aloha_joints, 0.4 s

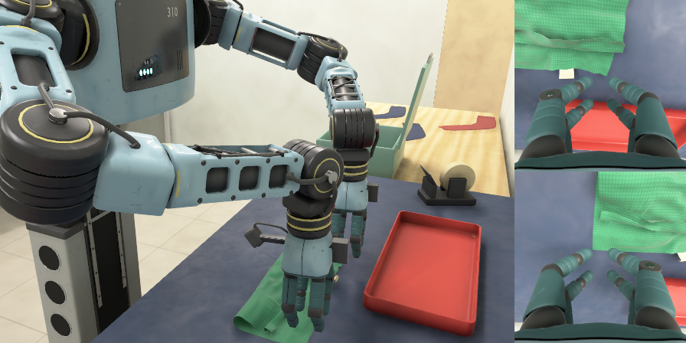R joints 63 41 -85 99 66 -79 -36, 461 -148 57, 5 1 -100, -10 99 0, 20, tips 19 -18 131, 19 18 131, -19 18 131, -19 -18 131. L joints 70 27 -94 92 69 -77 -16, 462 72 57, 4 1 -100, -11 99 0, 20, tips 19 18 131, 19 -18 131, -19 -18 131, -19 18 131. Torso joints 810. Base. Camera 623 -688 485, -39 85 -35, 91 42 1
[1.226, 0.466, -1.639, 1.602, 1.203, -1.351, -0.272, 0.18, 0.019, 0.018, 0.131, 0.019, -0.018, 0.131, -0.019, -0.018, 0.131, -0.019, 0.018, 0.131, 1.105, 0.707, -1.490, 1.727, 1.147, -1.375, -0.631, 0.17, 0.019, -0.018, 0.131, 0.019, 0.018, 0.131, -0.019, 0.018, 0.131, -0.019, -0.018, 0.131, 0.810, 0.000, 0.000, 0.000]

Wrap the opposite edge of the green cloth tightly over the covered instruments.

[1.234, 0.468, -1.654, 1.596, 1.204, -1.332, -0.383, 0.18, 0.019, 0.018, 0.131, 0.019, -0.018, 0.131, -0.019, -0.018, 0.131, -0.019, 0.018, 0.131, 1.095, 0.705, -1.480, 1.715, 1.137, -1.377, -0.542, 0.18, 0.019, -0.018, 0.131, 0.019, 0.018, 0.131, -0.019, 0.018, 0.131, -0.019, -0.018, 0.131, 0.810, 0.000, 0.000, 0.000]
